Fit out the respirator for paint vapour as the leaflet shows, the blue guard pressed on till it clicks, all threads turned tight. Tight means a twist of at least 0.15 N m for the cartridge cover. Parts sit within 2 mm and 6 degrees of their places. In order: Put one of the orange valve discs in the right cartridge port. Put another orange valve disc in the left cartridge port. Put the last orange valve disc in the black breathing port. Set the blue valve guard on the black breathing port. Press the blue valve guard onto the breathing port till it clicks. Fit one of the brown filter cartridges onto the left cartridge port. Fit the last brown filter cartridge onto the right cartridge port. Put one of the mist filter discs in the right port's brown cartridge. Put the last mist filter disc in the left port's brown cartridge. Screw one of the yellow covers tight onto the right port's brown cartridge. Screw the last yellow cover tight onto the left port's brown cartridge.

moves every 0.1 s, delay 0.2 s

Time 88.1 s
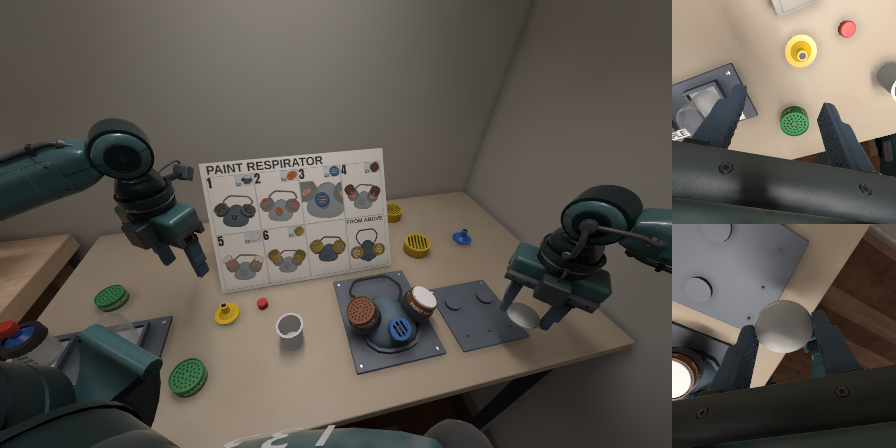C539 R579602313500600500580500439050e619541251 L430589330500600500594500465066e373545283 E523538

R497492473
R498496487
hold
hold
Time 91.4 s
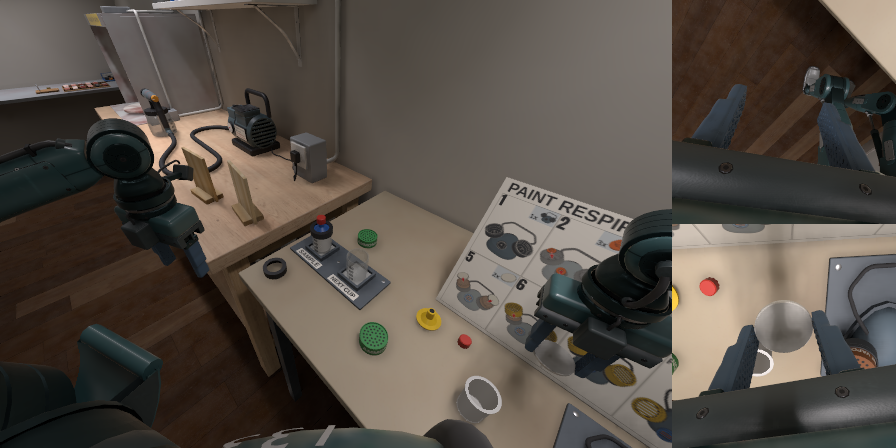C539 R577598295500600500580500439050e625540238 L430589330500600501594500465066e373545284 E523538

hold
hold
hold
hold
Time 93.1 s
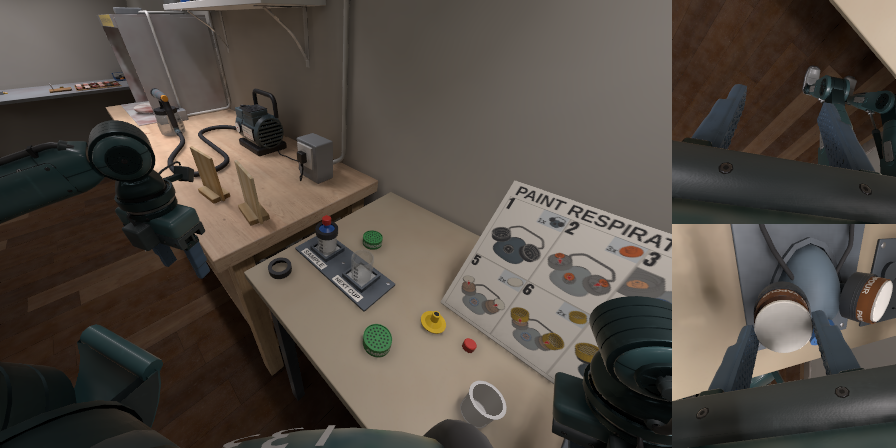C539 R575604262525593472575464445050e624541240 L430589330500600500594500465066e373545283 E523538

R498504499
R497508497
R498509496499501501500
R501507498
R502506499500500500500
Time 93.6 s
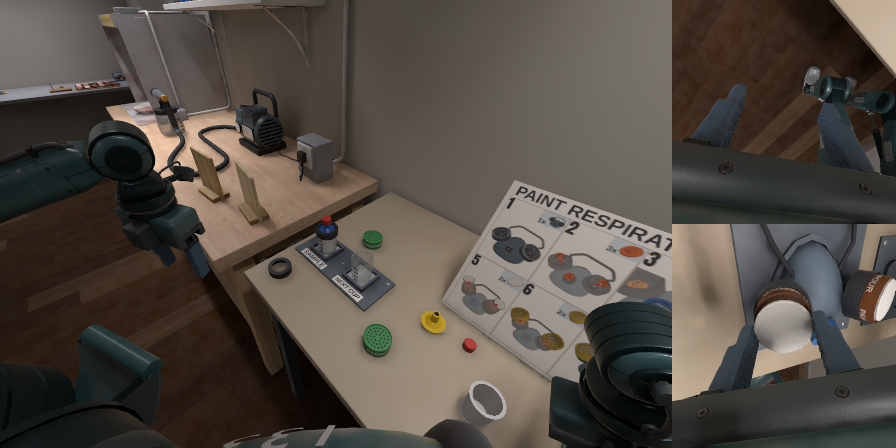C539 R574606261525593472575464445050e624542240 L430589330500600500594500465066e373545283 E523538

R501506498501500500509
hold
R501501500500500500500
hold
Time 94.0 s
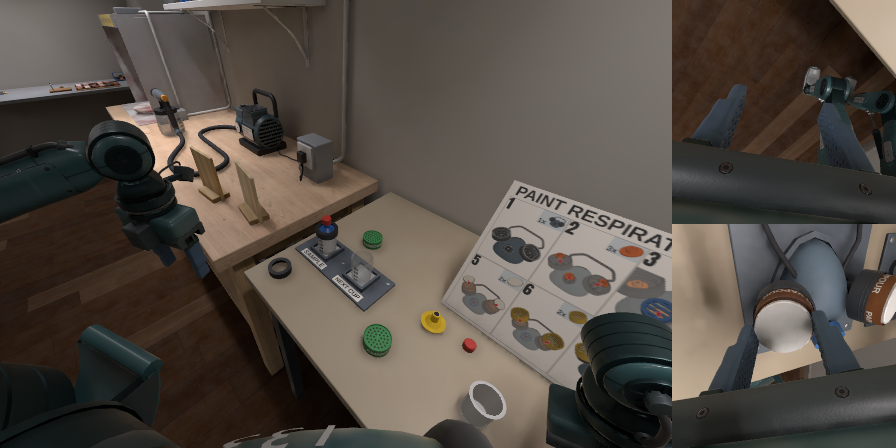C539 R574609261524593472575464444050e625544239 L430589330500600500594500465066e373545283 E523538

R500500500
hold
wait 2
R498493502
R499486504
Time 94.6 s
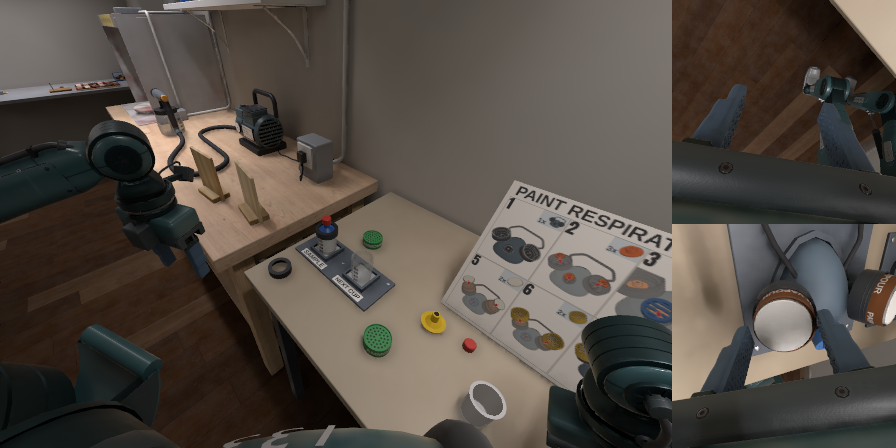C539 R575609260524593472575464444059e625544239 L430589330500600500594500465066e373545283 E523538

R511484501502504500500
R527486497505510499505
R542490493507513499500
R550494493508513500506
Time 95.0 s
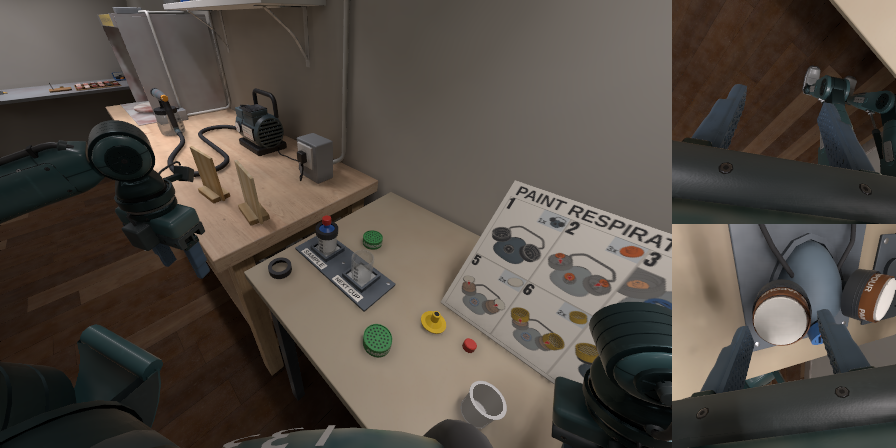C539 R576604261523593472574465443059e626542237 L430589330500600500594500465066e373545282 E523538

R553498494508512502500
R554502495507509503505
R552505492507504504500
R551507488506501505504
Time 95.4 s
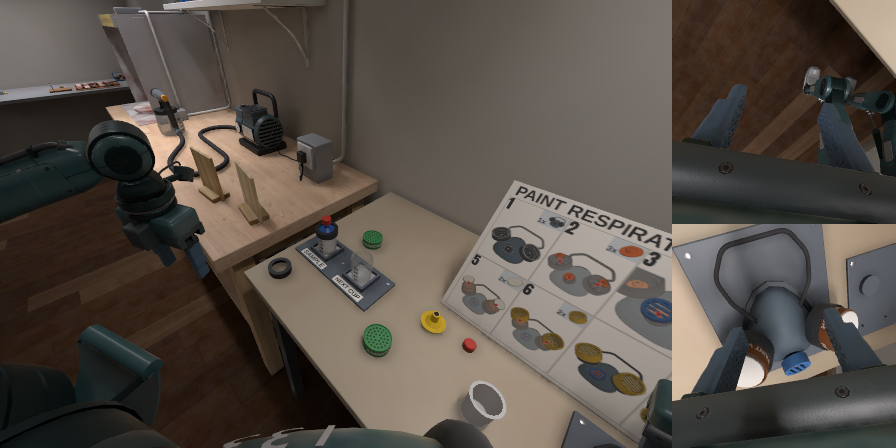C539 R596601259517596479561473426070e629541210 L430589330500600500594500465066e373545283 E523538

R551507485505499505500
R550508484505499504500
R550510486505501504500e488504473
R550513489505504504500e492504483
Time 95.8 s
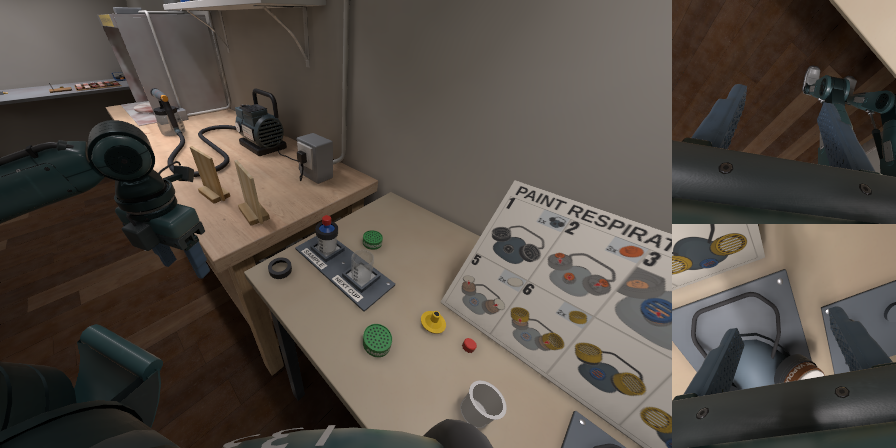C539 R618604254509599488560485422079e625543188 L430589330500600500594500465066e373545283 E523538

R549517495505507503500e497502496
R546521500504509503500e502500506
R534522503504509502500
R521519505503507502500
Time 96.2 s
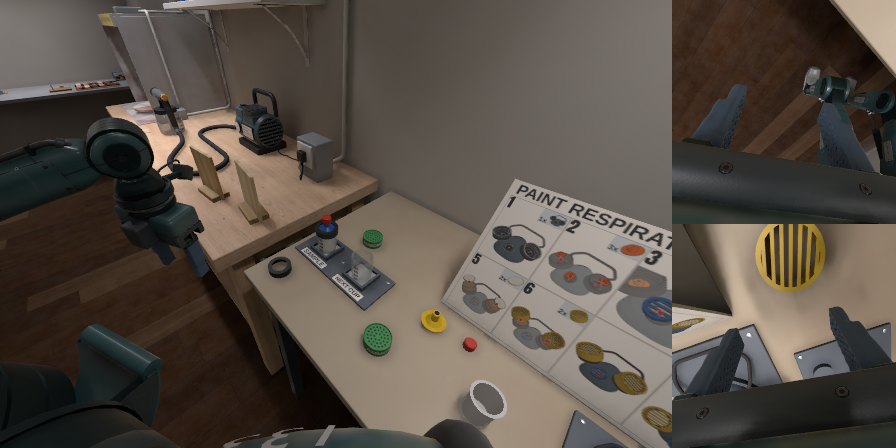C539 R639609250503600496556495417079e622543180 L430588330500600501594500465066e373545283 E523538

R510511504
hold
hold
hold
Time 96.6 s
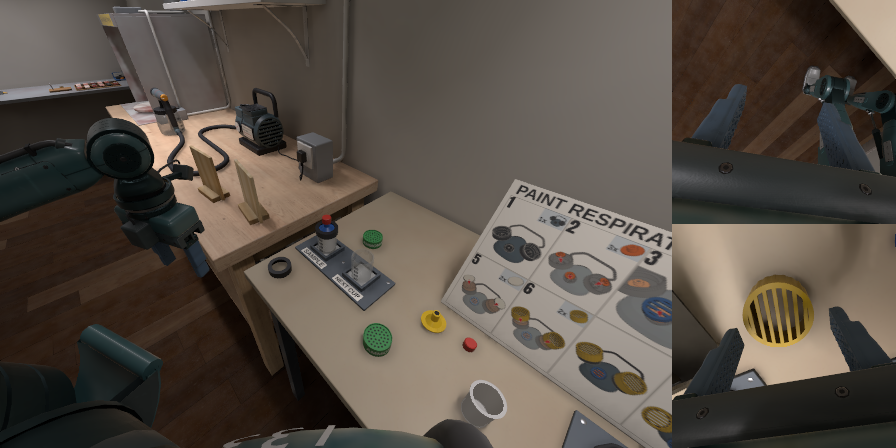C539 R650616251499600500548500412079e624543184 L430588330500600500594500465066e373545283 E523538

hold
hold
R498507502
R497515504500500500497
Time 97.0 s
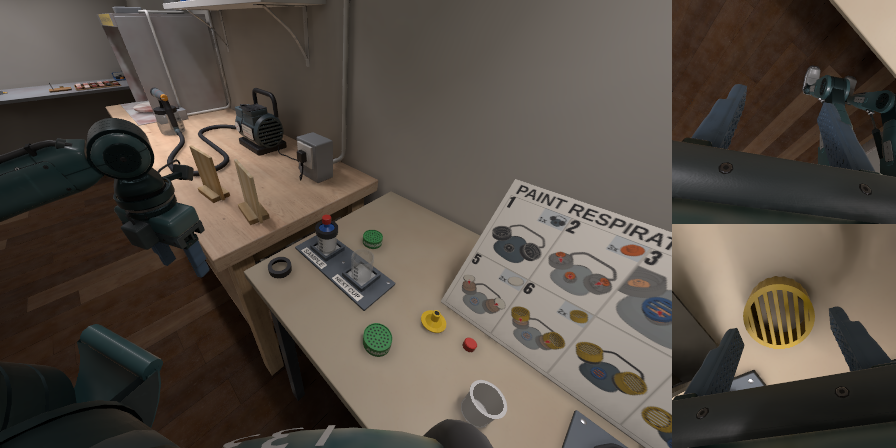C539 R650616251500600500548500412079e624543184 L430588330500600500594500465066e373545283 E523538

R498522503
R500523501
R500517500
R500509501
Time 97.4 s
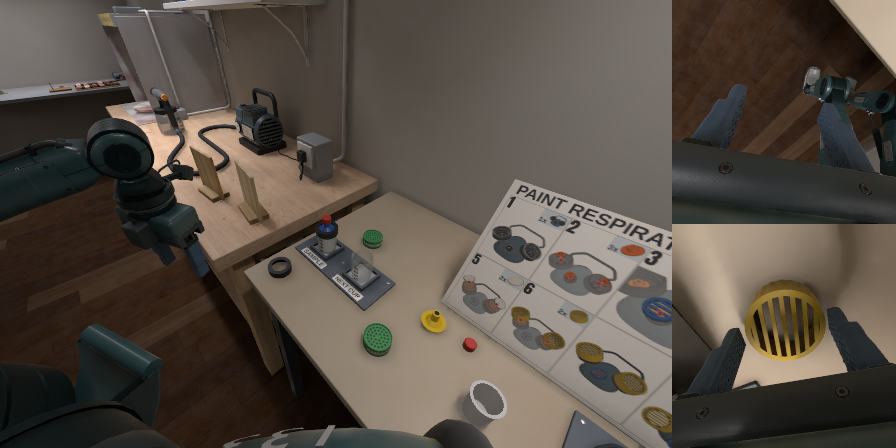C539 R650623252500600500548500412076e625544186 L430588330500600500594500465066e373545283 E523538

hold
hold
R500499500500500500497
hold
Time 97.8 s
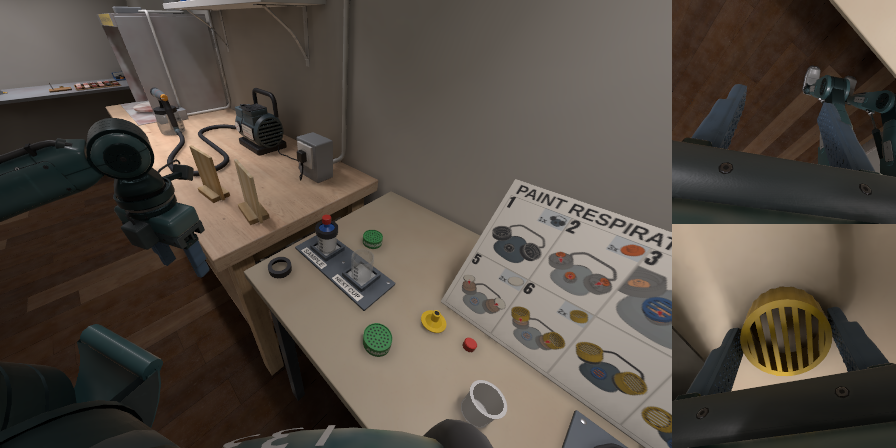C539 R650627253500600500548500412076e625544188 L430588330500600500594500465066e373545283 E523538

R500500500500500500497
hold
R500500499500500500497
hold
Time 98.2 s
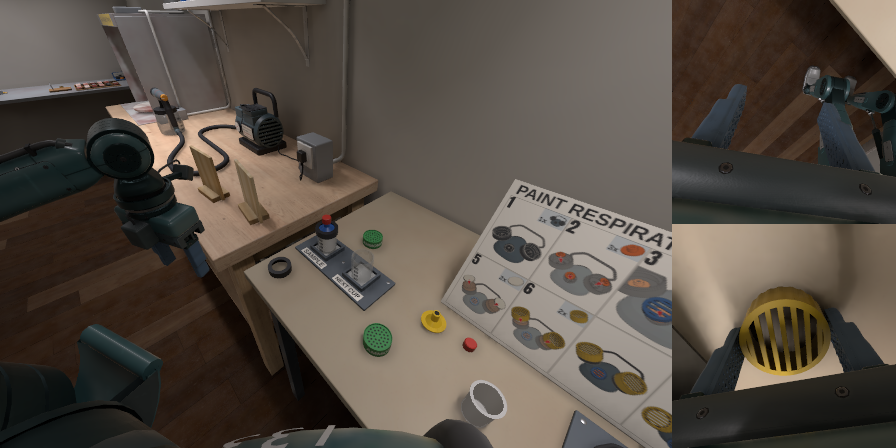C539 R650627253500600500548500412071e625544188 L430588330500600500594500465066e373545283 E523538

R500500500500500500497
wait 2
R500490500
R499480500501500500500
R492472497502497502500
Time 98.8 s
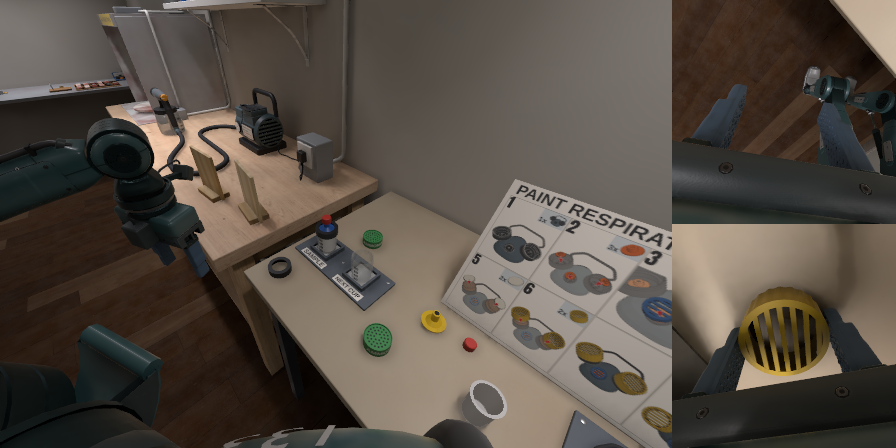C539 R650627252500600500548500412069e625544188 L430588330500600500594500465066e373545283 E523538

R483469494504493504500
R472468490506490505500
R462469485508488505500e480505463 Le500500499
R455473482508487506500e476508460
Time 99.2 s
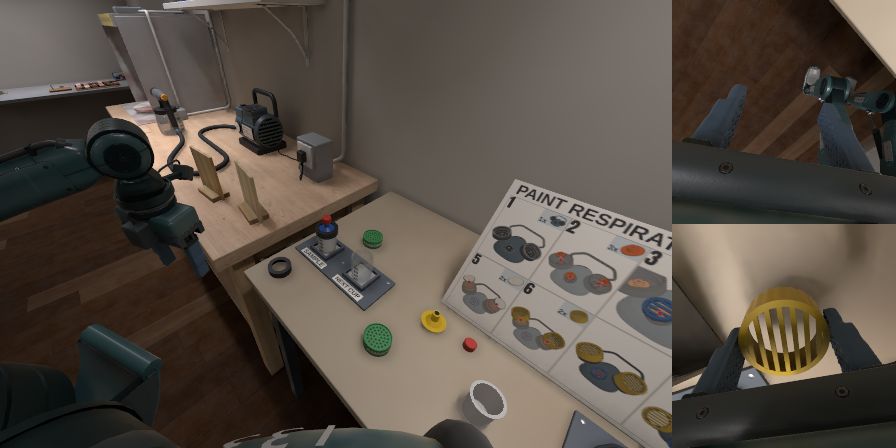C539 R646616251497600503552504415069e623543181 L430588330500600500594500465066e373545283 E523538

R451478481509487506500e473509462
R449484480509487506500e470506463
R448488480509487505500e467508465
R447494481509487505500e465507467
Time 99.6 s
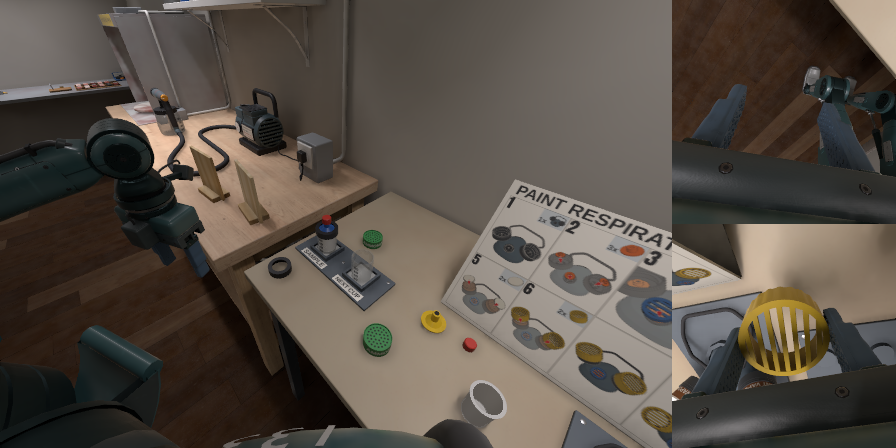C539 R625603243487598516568520429069e609546161 L430589330500600501594500465066e373545283 E523538

R448499483509488505500e463509470
R458504488508490504500
R471507494506493503500
R485507497
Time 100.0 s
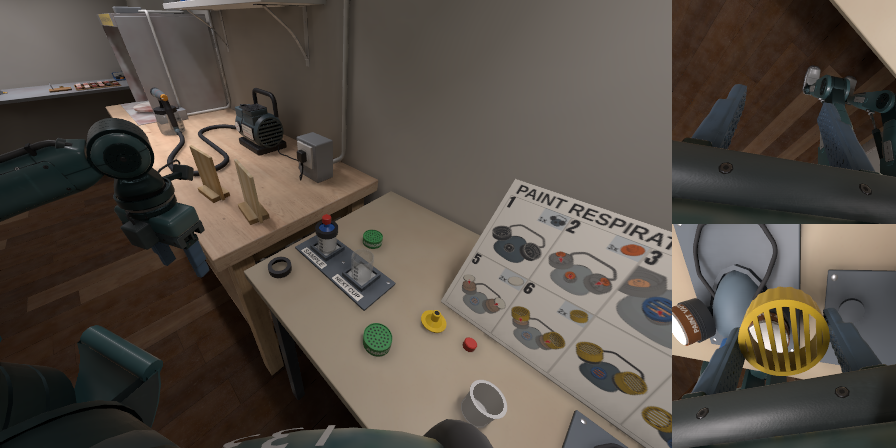C539 R605601236479595524577531444069e598549151 L430588330500600500594500465066e373545283 E523538

hold
hold
hold
R499502502501500501500
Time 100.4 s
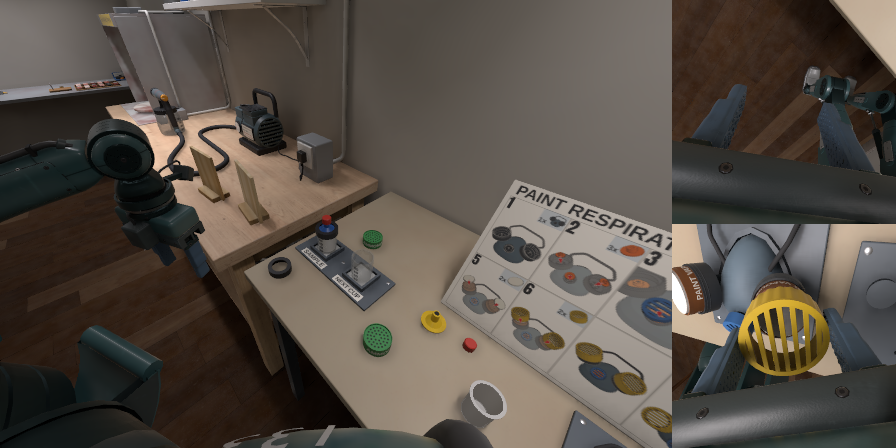C539 R598603235475593528579536451069e592550147 L430589330500600500594500465066e373545283 E523538

R498505505502500501500
R497507505
R497509504
R497511503
R497511503
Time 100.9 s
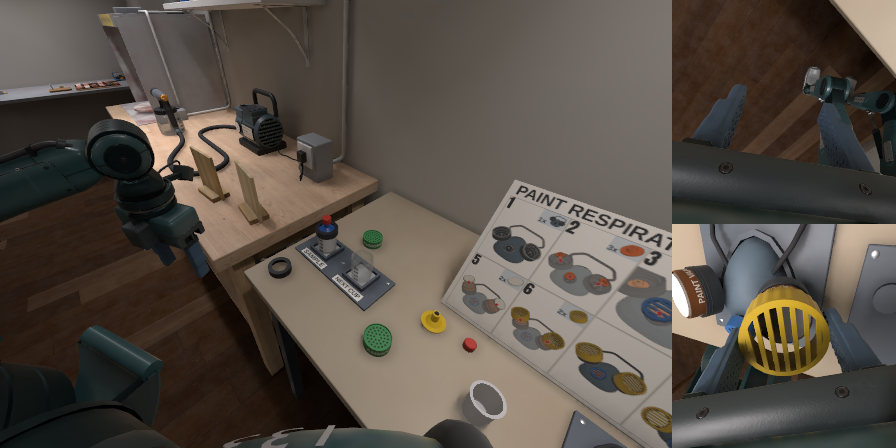C539 R597605236474592530579538451069e592550147 L430589330500600500594500465066e373545283 E523538

R498509503
R498507502e502502501
R499505502e501503500
R499504501500503501500
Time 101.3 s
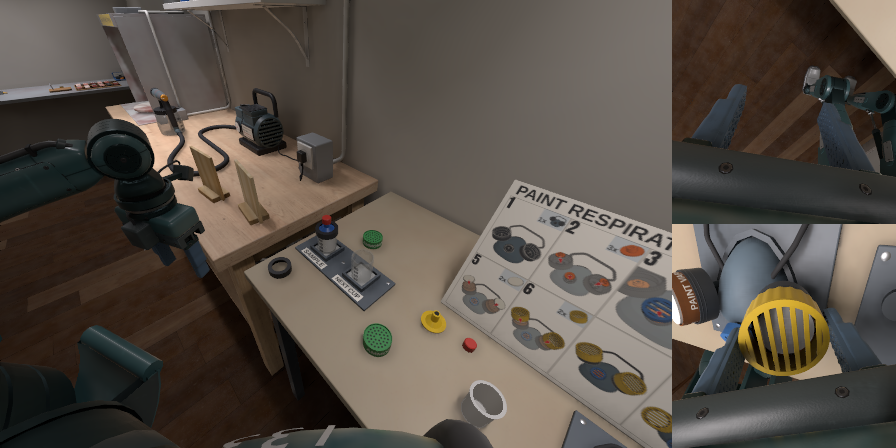C539 R596609237474592530579538451069e594550148 L430589330500600500594500465066e373545283 E523538

R499503501495520506500
R499501500489539511500e501499500
R499501501487549515500
R500501501487551516500e500501500
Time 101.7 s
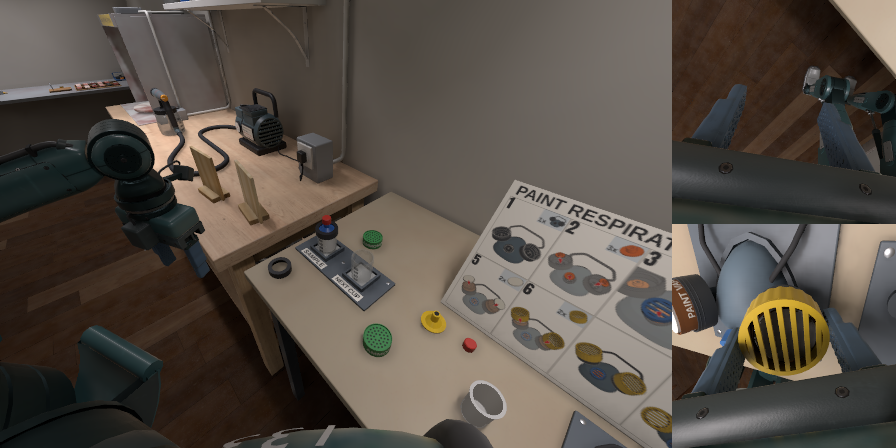C539 R595611238475592530571539441069e595550149 L430589330500600501594500465066e373545283 E523538

R500501501487550515500
R500501501486550515500e502500501
R500501500487550515500
R500501500487550515500e500500501
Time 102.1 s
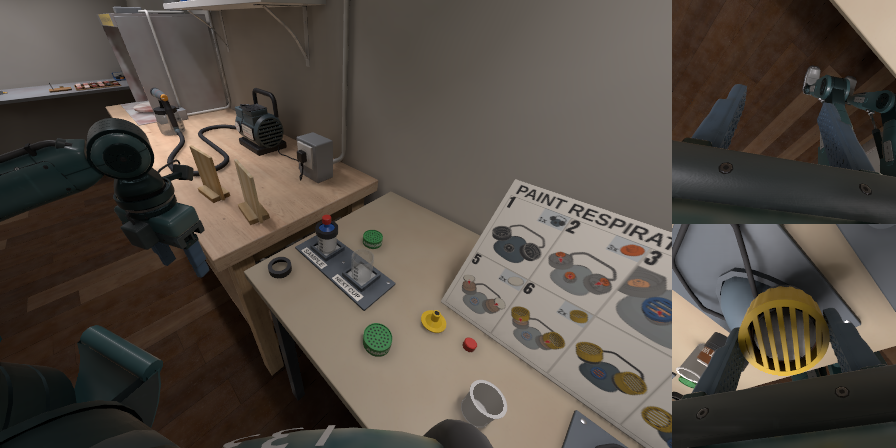C539 R595611238475592530494530405069e595550149 L430588330500600500594500465066e373545283 E523538

R500501500486550515500
R500501501486550515500e502499500
R500501501487550515500
R500501501487550515500e500500499
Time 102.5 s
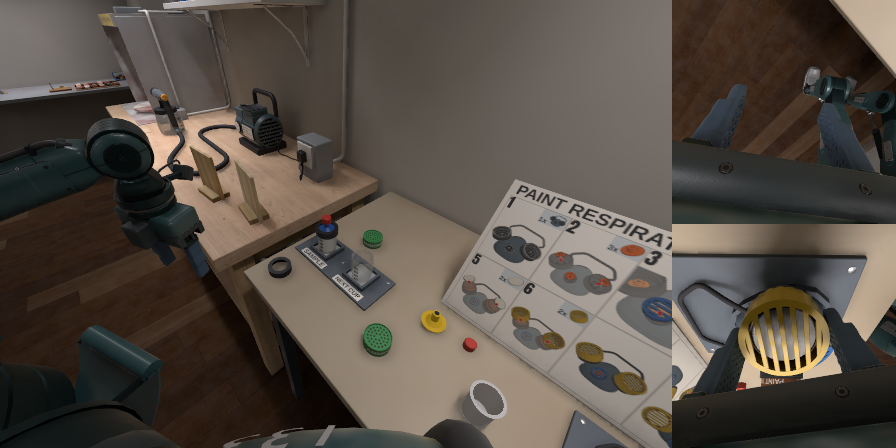C539 R595611238475592530433506426069e595549149 L430588330500600501594500465066e373545283 E523538

R500501500486550515500
R500501500486551516500e501500501
R500501500487550515500
R500501500487550515500e500498500
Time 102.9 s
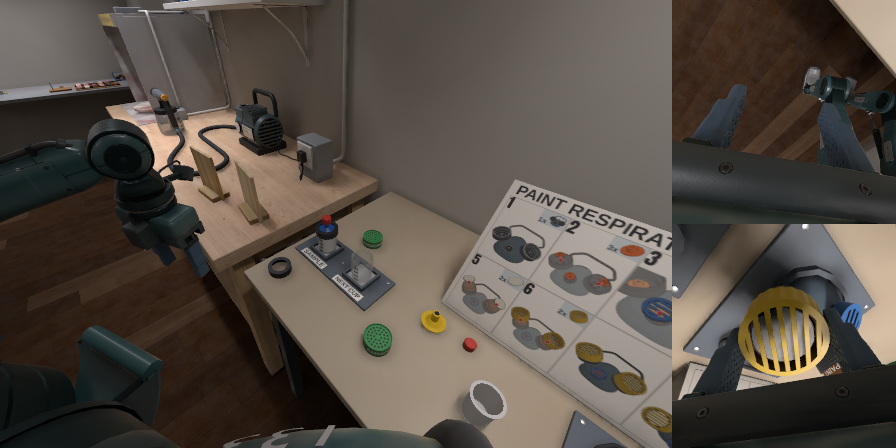C539 R595611238475592530403476491069e596549149 L430589330500600500593500465066e373545283 E523538

R501501500486550515500e501500500
R501501500486550515500
R501501500486550515500e502499502
R501501500486550515500
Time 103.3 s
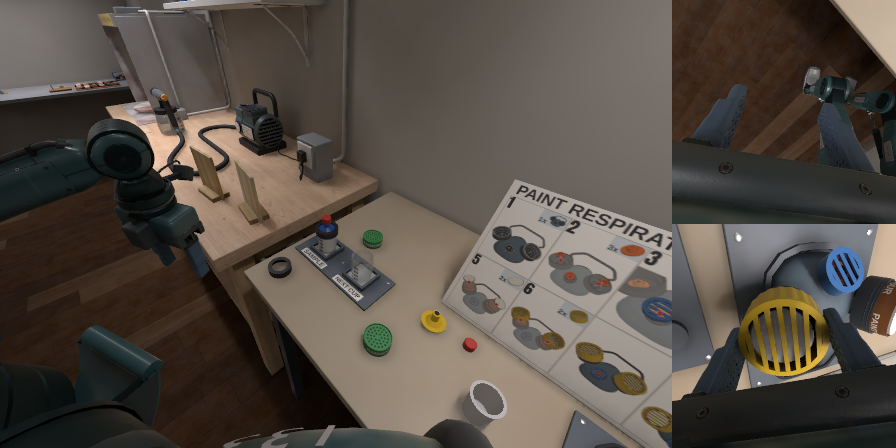C539 R595611238475592531432461562069e596548149 L430589330500600500594500465066e373545283 E523538

R500501500486550515500e501500501
R500501500486550515500
R500501500486550515500e501499500
R500501499486550515500
